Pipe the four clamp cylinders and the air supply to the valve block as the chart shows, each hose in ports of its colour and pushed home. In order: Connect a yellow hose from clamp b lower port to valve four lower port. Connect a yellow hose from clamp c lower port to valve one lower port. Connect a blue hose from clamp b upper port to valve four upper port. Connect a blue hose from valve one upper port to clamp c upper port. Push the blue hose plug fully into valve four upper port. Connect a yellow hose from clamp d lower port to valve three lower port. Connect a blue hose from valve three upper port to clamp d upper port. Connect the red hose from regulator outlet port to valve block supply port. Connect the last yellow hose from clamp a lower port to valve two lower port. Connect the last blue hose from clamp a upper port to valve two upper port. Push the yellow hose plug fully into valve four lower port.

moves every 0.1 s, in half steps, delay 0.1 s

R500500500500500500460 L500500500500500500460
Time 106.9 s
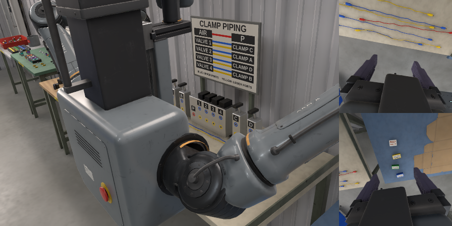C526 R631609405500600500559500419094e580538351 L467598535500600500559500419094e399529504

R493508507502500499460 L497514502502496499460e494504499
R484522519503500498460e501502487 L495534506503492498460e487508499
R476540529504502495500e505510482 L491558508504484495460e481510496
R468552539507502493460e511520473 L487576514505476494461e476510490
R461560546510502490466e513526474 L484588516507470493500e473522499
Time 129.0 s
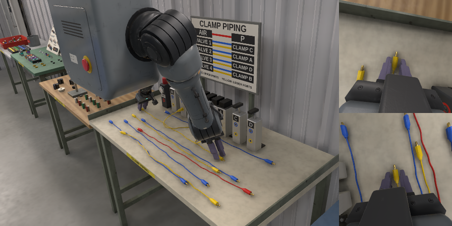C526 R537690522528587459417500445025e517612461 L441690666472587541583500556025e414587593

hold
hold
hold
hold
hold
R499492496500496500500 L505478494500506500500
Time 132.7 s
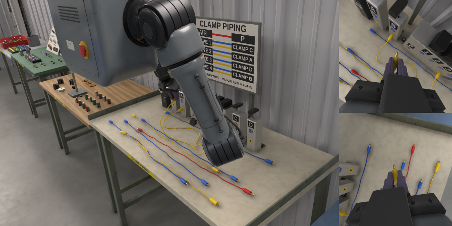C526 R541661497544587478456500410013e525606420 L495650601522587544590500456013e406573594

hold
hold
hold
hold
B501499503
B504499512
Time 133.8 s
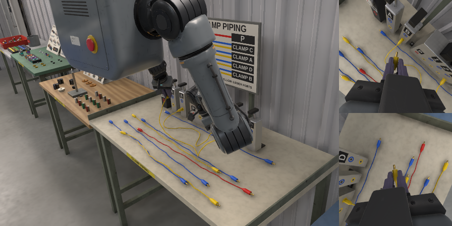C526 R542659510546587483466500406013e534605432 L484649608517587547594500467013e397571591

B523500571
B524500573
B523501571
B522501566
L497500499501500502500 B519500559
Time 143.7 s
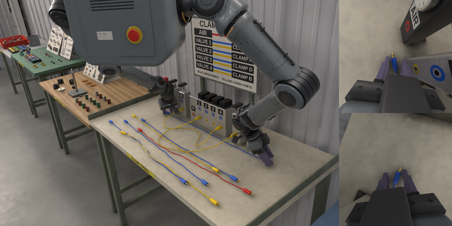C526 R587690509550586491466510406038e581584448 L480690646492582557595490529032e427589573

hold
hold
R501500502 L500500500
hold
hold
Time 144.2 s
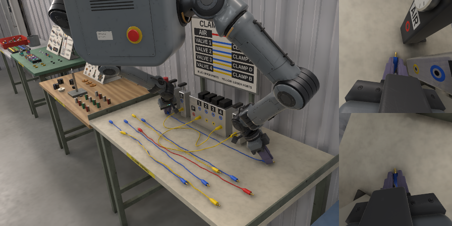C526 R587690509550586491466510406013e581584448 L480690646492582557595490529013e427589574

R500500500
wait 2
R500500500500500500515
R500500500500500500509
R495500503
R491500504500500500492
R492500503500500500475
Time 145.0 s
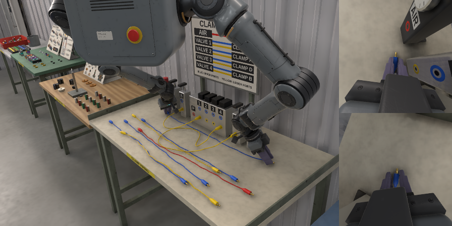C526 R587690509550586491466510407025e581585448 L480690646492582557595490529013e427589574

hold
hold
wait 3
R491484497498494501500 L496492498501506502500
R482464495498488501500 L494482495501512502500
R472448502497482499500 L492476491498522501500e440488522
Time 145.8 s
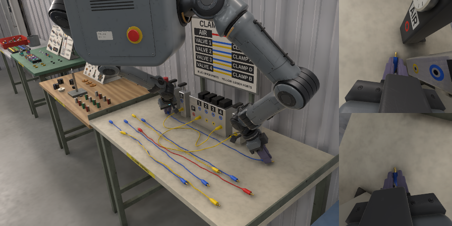C526 R585689509550586492468510406013e581584448 L480689646492581558596490527013e425589574

R462440509497476499500 L495470489497532502500
R451440524497474499500 L495464486498536504500
R443444534497474499500 L496464481499536503500
R437452546497472499500 L499464477498534501500
R435460554497472499500 L501464477497534502500
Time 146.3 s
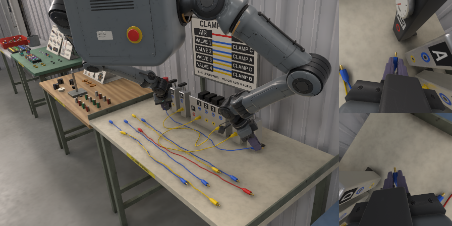C526 R573673513551586501489508401013e590576452 L479681642507582557600493499013e407585580

R435466561497472499500 L506466474498536504500
R435472564497472499500 L510468472499536503500e464472518
R439480566496474498500 L513470469499534503500
R440484571496474498500e467542544 L514472468499534503500
R441488572497472499500 L518476466499536503500
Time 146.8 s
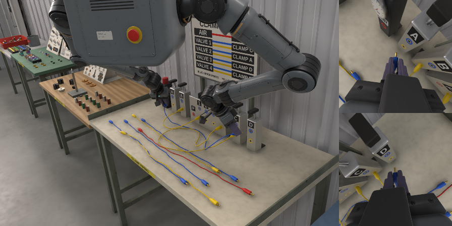C526 R556664530550586512516505401013e590582467 L480671635522583551594495467013e395578584

R442492574497472499500 L521478466499536503500
R447496578497472499500 L526480467501534504500
R450502578497474499500 L530484470501534504500
R456508574499474498500 L535492473499536503500
R467512569499472498500 L532500480499536503500
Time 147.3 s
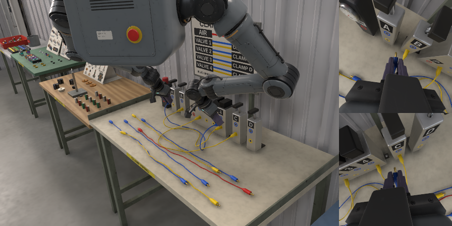C526 R542662549547586522539502408013e580592481 L486666626534584543580498440013e392573586

R486516553497474499500 L526504489501532502500e516488513
R499518534497478499500 L518506498501526502500
R502510518500488500500 L509506499501516502500
L503502501
hold
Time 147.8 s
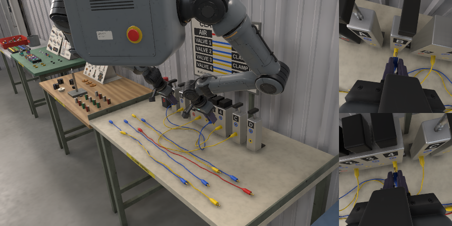C526 R536666564542585530559500419013e578592492 L493666623543584532559500419013e396571589

hold
R500500500
R501500502498498501500 L503500501
R510498510494498509500 L513502508497500499500
R522496519489500515500 L523502516
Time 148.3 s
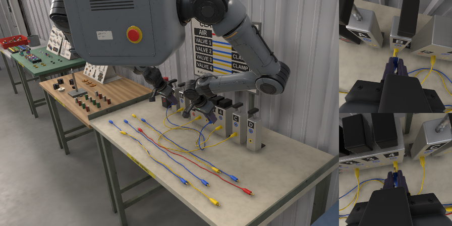C526 R537666564541586530560500420013e578592491 L493666623543584532559500419013e396571589

R530500516489500512500 L524500517
R523500513 L519500514
R516498513 L514498513
R511498509 L511498509
R508500504 L511498509
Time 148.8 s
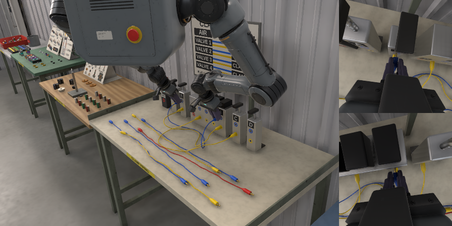C526 R542666568534591525560499420013e572597482 L498667626543585531559499419013e402572590

hold
hold
R504498502
L503498505
R512496506 L510496508
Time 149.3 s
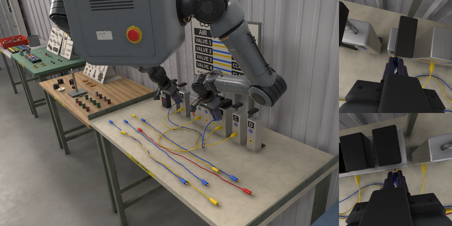C526 R542666568534591525560500420013e572597482 L499667627543585531559499419013e403572590

R520496511 L516494513
R527494515502502499500 L525490519
R532492519 L531486524
R532492519e503500498 L530486523
hold
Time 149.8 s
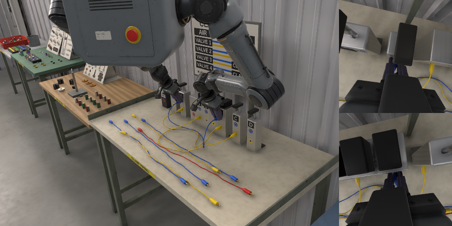C526 R544666569532592524560500420013e570598481 L500667628541586529559499419013e406572590

R522494514 L516490513
R512496506 L506494505
R508496504 L505496504e488496501
L505496504503500498500
hold
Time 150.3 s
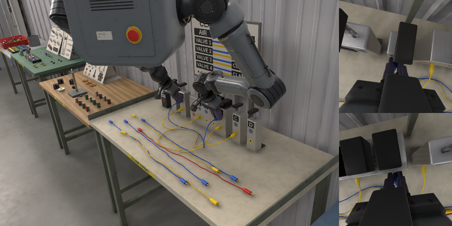C526 R544666569533591525559500420013e571598480 L500667628543585531559500419013e405572590

hold
R509496506501502497515 L505496504502500499514
R509496506501502497512 L505496504502500499512
hold
R508496504502500499500
hold
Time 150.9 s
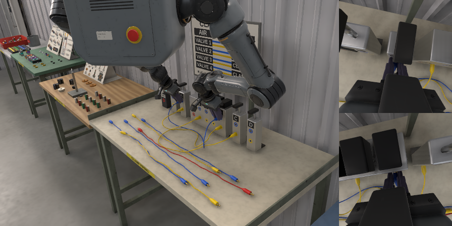C526 R544666569534591524559500419016e571598481 L500667628542585531559500419013e405571590

hold
R502492503502502499500 L497494502502496499500
R494482495503508498500 L486486497502492499500
R482474478503518498500 L472478490500484500500
R471474454502528499500 L455474487498474501500
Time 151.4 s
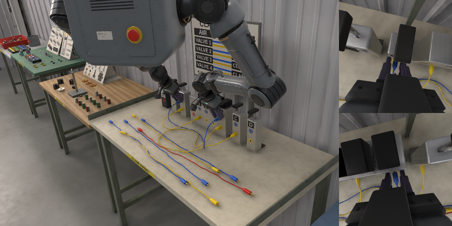C526 R544664568535591524557500418025e571598480 L499665628542584533561500421025e403571590

R466476436499534498500 L440476488498468501500
R469478427499538498500 L431478492500466500500
R470482421501538497500 L426482495500466500500e446494489
R470488418501538497500 L423486497498464501500e450492488
R472492417501538497500e495502475 L421492498498464501500e453496484
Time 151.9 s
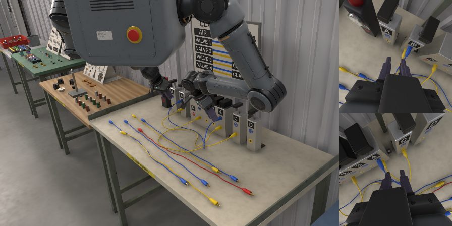C526 R535658551542590513528500404025e569599475 L483658625531585543581500442025e389570588

R474496416499538498500 L421496501498466501500e456498482
R475500415499538498500 L422500503500466500500e458498481
R478504415501538497500 L422502503500464500500e462498480
R477508414499536498500 L420508504498464501500e465498481
R475512415498536497500 L421512506498466501500e469500480
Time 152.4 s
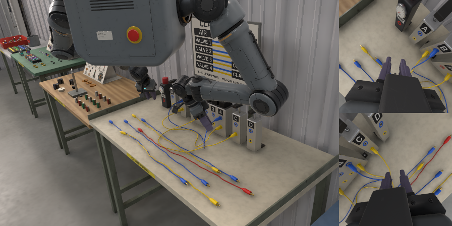C526 R528657528545589497492501400025e569599467 L461657625515585550596500472025e376569583

R477514417498538497500 L421516506498466501500e472502480
R479518417499538498500 L424518506500464500500e476504483
R479524417499538498500 L426524505500464500500e480506482
R479530420499538498500 L427532504500466500500e486508483
R479536424499538498500 L431538506500466500500e491510484
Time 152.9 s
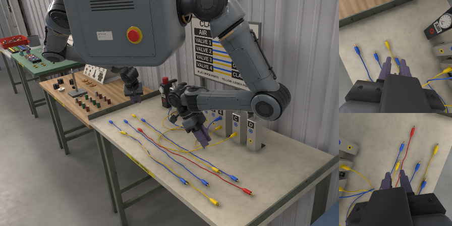C526 R522662504543588480457500409025e567598458 L439662627497586551600500506025e369570577

R483544429499538498500e493494476 L439546506498464501500e503518486
R484552438499536498500e493498486 L449554504498464501500
R489558452499536498500e484504487 L463556503500466500500
R489554466499536498500e471508483 L474550501500468500500
R493544483500534500500e466510482 L486542500499470498500
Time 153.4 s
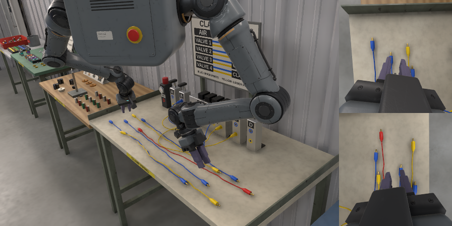C526 R518673488536587466431500428025e564597452 L425674628482586547593500535025e370575574

R497530495500526500500e471508486 L494528499499474498500
R499514498500512500500e485504496 L499512498
L500502500
R501500502500500500500
hold
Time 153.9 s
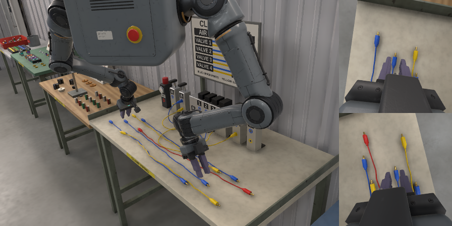C526 R516682484527587458416500445025e558599449 L422681628473587542584500554025e375581572

hold
R499518498 L500518500501498502500
R500536500 L500536500
R500536500 L502538499
R498528501 L500528500
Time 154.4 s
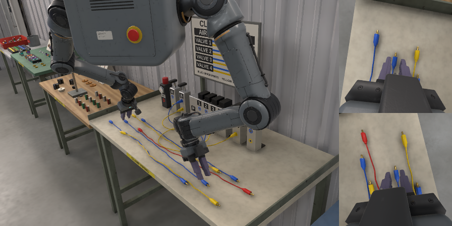C526 R517686484528586458416500445025e556600449 L422686628472586542584500555025e378582572

R500518500e488506504 L498518501
R500510500e494504502 L500510500
R500504500e497502499
Re500502500
L500500500
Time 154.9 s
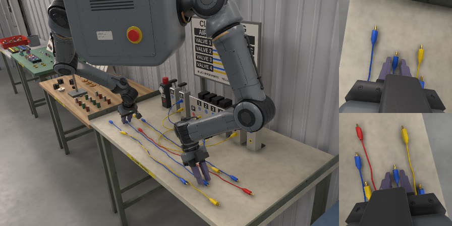C526 R517690484528586458416500445025e553601449 L422690628472586542584500555025e380583572

R500500500500502500475 L500500500500500500475
L500500500
hold
hold
hold
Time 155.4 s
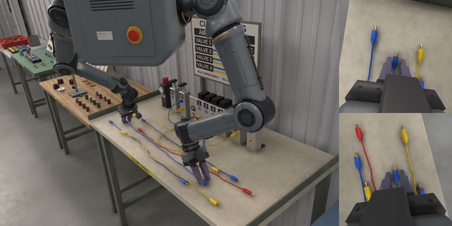C526 R517690484527586458416500446018e553601449 L422690628472586542584500555017e380584572

hold
R500498500500498500500 L500498500
R501484502500492500500 L502480499500506500500
R503468505500486500500 L506458498500512500500
R505454511500476500500 L517440496500522500500e465468509
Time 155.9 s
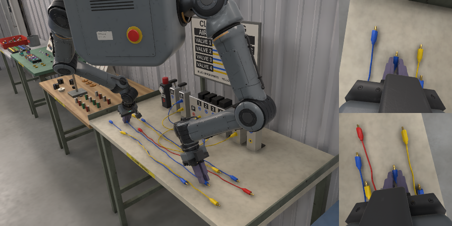C526 R516690484528586458417500445013e554601450 L422689628473586542584500554013e378583572

R507444514500466500500 L532432490500532500500e466462514
R513438523500464500500 L548430482500534500500e474468511
R518436529498464501500 L561436472498534501500e487480509
R523440537497462499500 L573444469498536501500e500488510
R526446545499462498500 L579452467500536500500e508494512
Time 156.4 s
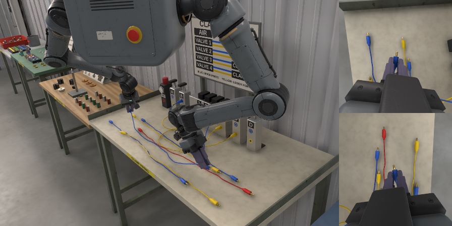C526 R519673489539587469438500422013e569597460 L433671624486586548596500528013e371575575

R527452554500462500500 L583460465500534500500e517498515
R530460557500462500500 L586468463500534500500
R532466561500464500500 L590474462500536500500
R534474564500464500500 L590480462500536500500
R535480565500462500500 L590484462499536498500e545504520
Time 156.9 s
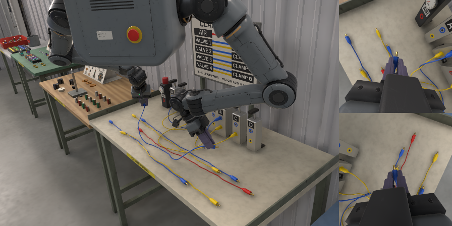C526 R526662502547587483467500406013e578593469 L453661615501586550600500497013e376575578

R535484568500462500500 L592488461499534498500e549504522
R535490568500462500500 L593492463500534500500e552506520
R538496569500462500500 L593498463500536500500e557506516
R538504566500462500500 L593502463499536498500e560504517
R537508567500464500500 L592506464499536498500e563504515
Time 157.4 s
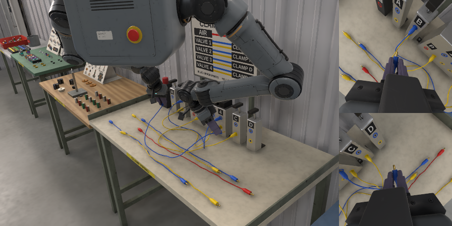C526 R537657522550587503506500400013e584589474 L481657603519586546592500461013e390576583

R535514565500464500500 L593510465500536500500e567504512
R536520563503462501500 L591516469500534500500e570502510
R535526554501462502500 L585524475500534500500e566498508
R530528543500462500500 L572530482500536500500e557496505
R519528531501466502500 L549528490499534498500e541492506
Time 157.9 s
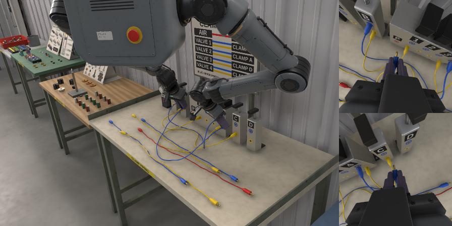C526 R547662540546586520541500409013e589584475 L506661595533587537574500433013e408577587

R512522521501470502500 L530526498499528498500
R506514508500482500500 L514516503500516500500
hold
hold
hold
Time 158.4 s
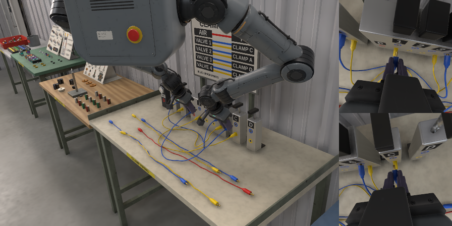C526 R550667544541586530559500420013e594579481 L514667593541586530559500419013e415576588

hold
R512498511498500501500 L512500511501500497500
R524498517 L524500517
R527500515498500501500 L525498519501498497500
R523498516 L522498514
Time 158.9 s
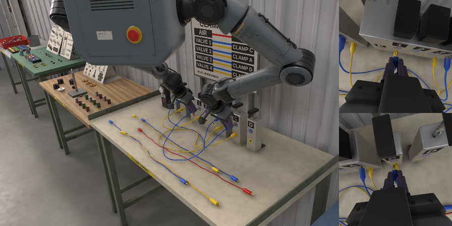C526 R553667546540587529559500419013e592580476 L517667596541586530559500419013e417576587

R523500516 L520498518
R527498518 L525494522
R532496522 L529492524
R535496522 L531488527
R532496522 L529488524
